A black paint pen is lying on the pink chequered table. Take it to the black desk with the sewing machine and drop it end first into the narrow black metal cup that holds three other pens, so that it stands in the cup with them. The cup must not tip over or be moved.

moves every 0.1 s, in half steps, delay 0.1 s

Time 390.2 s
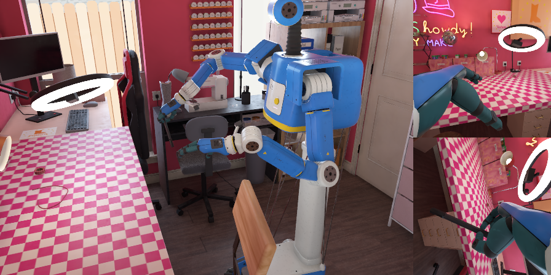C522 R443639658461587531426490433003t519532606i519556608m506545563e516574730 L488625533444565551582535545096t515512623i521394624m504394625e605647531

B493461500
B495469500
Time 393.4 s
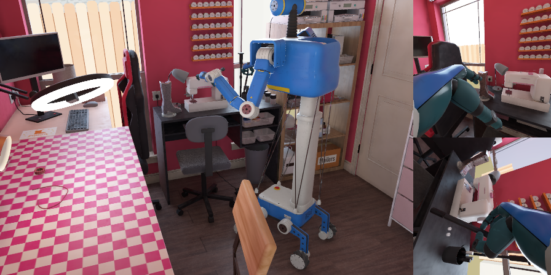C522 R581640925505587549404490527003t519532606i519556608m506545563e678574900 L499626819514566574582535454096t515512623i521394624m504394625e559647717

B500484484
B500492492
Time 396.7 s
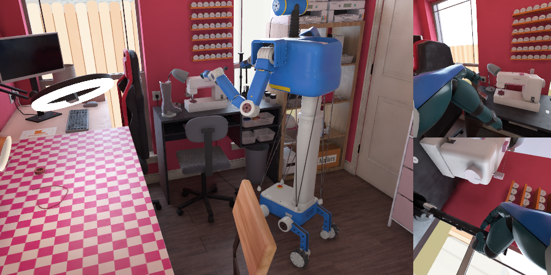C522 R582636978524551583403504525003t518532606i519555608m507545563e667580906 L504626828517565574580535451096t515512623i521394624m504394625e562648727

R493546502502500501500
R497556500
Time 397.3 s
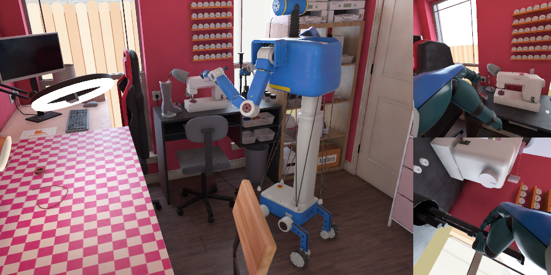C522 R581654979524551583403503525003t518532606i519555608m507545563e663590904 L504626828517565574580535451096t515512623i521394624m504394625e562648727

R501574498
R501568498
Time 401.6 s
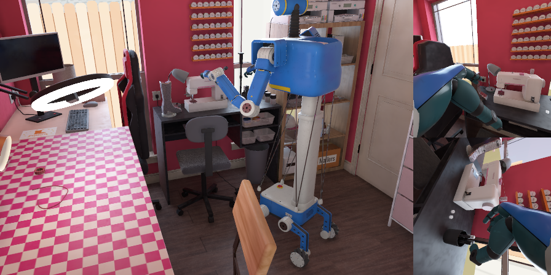C522 R589648937514583555403500525040t515509615i515584616m506544574e684579904 L504626828517565574580535451096t515512623i521394624m504394625e562648727

hold
hold
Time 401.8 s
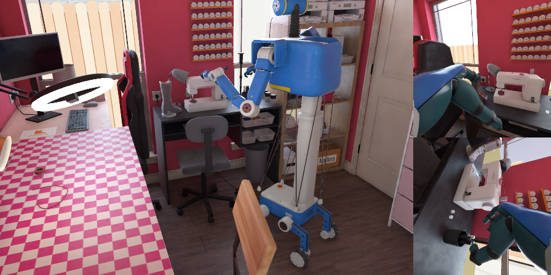C522 R589648937514583555403500525040t515509615i515584616m506544574e684579904 L505626828517565574580535451096t515512623i521394624m504394625e562648727

hold
hold
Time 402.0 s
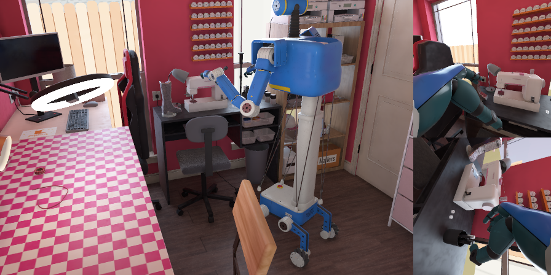C522 R589648937514583555403500525040t515509615i515584616m506544574e684579904 L505626828517565574580535451096t515512623i521394624m504394625e562648727

hold
hold
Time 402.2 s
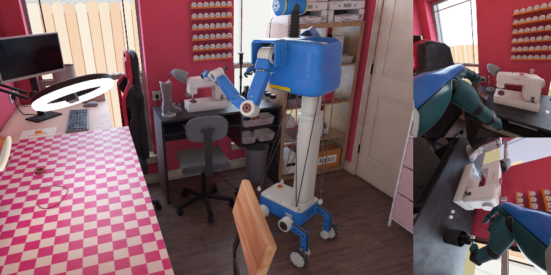C522 R589648937514583555403500525040t515509615i515584616m506544574e684579904 L505626828517565574580535451096t515512623i521394624m504394625e562648727

hold
hold
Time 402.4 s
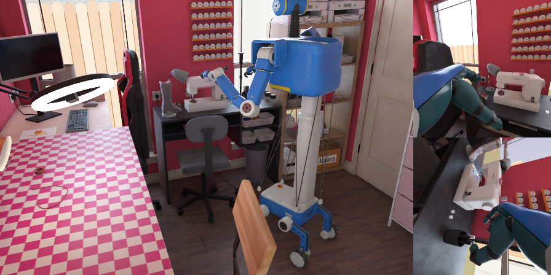C522 R589648937514583555403500525040t515509615i515584616m506544574e684579904 L505626828517565574580535451096t515512623i521394624m504394625e562648727

hold
hold
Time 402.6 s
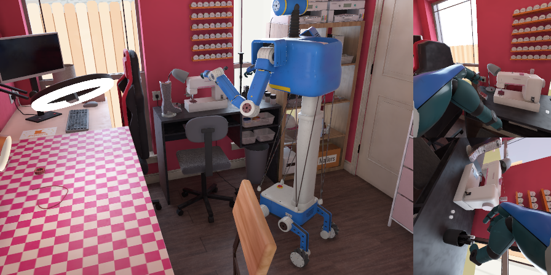C522 R589648937514583555403500525040t515509615i515584616m506544574e684579904 L505626828517565574580535451096t515512623i521394624m504394625e562648727

hold
hold
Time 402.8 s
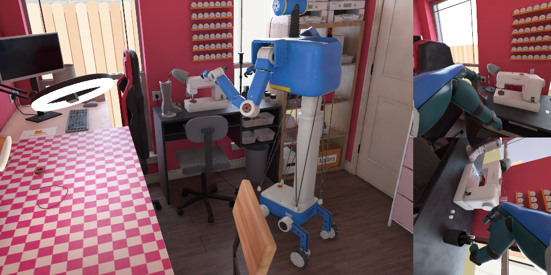C522 R589648937514583555403500525040t515509615i515584616m506544574e684579904 L505626828517565574580535451096t515512623i521394624m504394625e562648727

hold
hold
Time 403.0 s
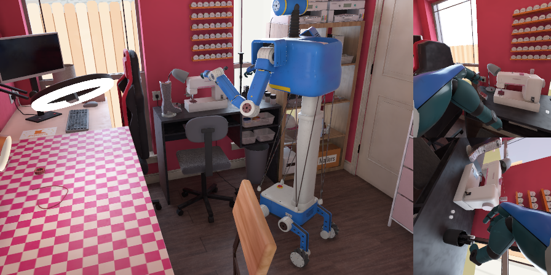C522 R589648937514583555403500525040t515509615i515584616m506544574e684579904 L505626828517565574580535451096t515512623i521394624m504394625e562648727

hold
hold
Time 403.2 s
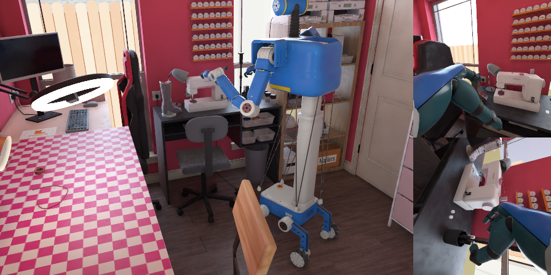C522 R589648937514583555403500525040t515509615i515584616m506544574e684579904 L505626828517565574580535451096t515512623i521394624m504394625e562648727

hold
hold
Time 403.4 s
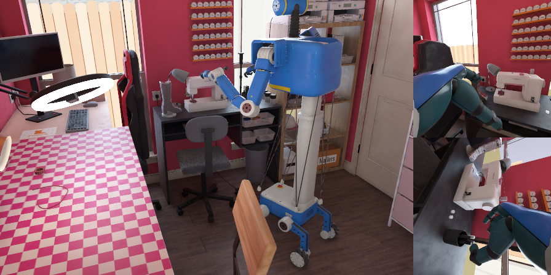C522 R589648937514583555403500525040t515509615i515584616m506544574e684579904 L505626828517565574580535451096t515512623i521394624m504394625e562648727

done
